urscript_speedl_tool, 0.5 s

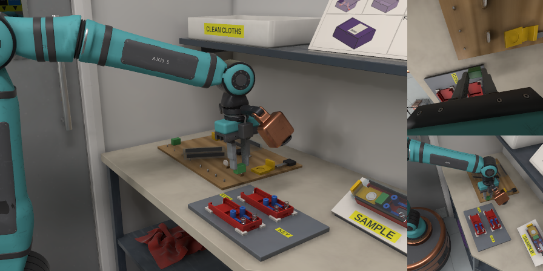R 87 405 1013, 7 100 -2, 83 -4 55, 29. Camera 482, -1 31 95, 100 2 0

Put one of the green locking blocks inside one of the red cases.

speedl(in_tool([-0.189, -0.035, 0.013, -0.07, -0.13, -0.02]), a=5)
rq_move(198)
